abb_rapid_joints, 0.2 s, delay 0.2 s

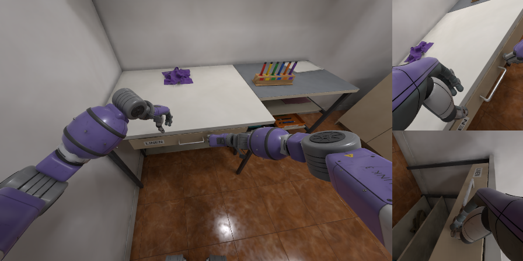R joints 87 26 -115 54 27 19 -11, 617 -95 722, 72 10 -68, -15 99 0, 0, tips 15 42 124, 21 51 126, 4 49 125, -12 48 119. L joints 64 37 -41 104 40 -74 23, 552 137 903, 0 0 -100, -94 35 0, 29, tips 15 -25 125, 24 -69 125, 6 -69 125, -10 -40 66. Torso joints 446. Base. Head 0 49. Camera 157 0 1327, 66 0 -75, 0 -100 0
T_ROB_R: MoveAbsJ [87.2,26.2,-115.2,53.9,26.7,19.5,-10.5], vmax, fine, tool0;
T_ROB_R: g_MoveTo 0.0;
T_ROB_R: Set_thumb [14.6,41.6,123.8];
T_ROB_R: Set_index [21.4,51.3,125.8];
T_ROB_R: Set_middle [3.9,49.3,125.1];
T_ROB_R: Set_ring [-11.6,47.9,119.2];
T_ROB_L: MoveAbsJ [63.6,36.7,-40.9,104.1,39.6,-74.4,23.0], vmax, fine, tool0;
T_ROB_L: g_MoveTo 29.3;
T_ROB_L: Set_thumb [14.7,-24.8,124.6];
T_ROB_L: Set_index [23.8,-68.9,125.5];
T_ROB_L: Set_middle [6.3,-69.3,125.2];
T_ROB_L: Set_ring [-9.8,-40.1,66.0];
Set_torso [445.5];
Set_base [0.0,0.0,0.0];
Set_head [0.1,48.7];

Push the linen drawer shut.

T_ROB_R: MoveAbsJ [87.7,23.1,-116.8,47.5,26.7,22.3,-7.5], vmax, fine, tool0;
T_ROB_R: Set_thumb [15.4,43.4,123.0];
T_ROB_R: Set_index [21.0,48.4,124.8];
T_ROB_R: Set_middle [3.9,48.6,124.7];
T_ROB_R: Set_ring [-12.9,51.1,121.4];
T_ROB_L: MoveAbsJ [63.6,36.5,-41.0,103.7,39.6,-74.3,22.9], vmax, fine, tool0;
T_ROB_L: g_MoveTo 29.4;
T_ROB_L: Set_thumb [14.8,-24.5,124.6];
T_ROB_L: Set_index [23.5,-68.8,125.4];
T_ROB_L: Set_middle [6.2,-69.4,125.7];
T_ROB_L: Set_ring [-9.8,-40.2,66.4];
Set_base [-0.1,0.0,0.0];
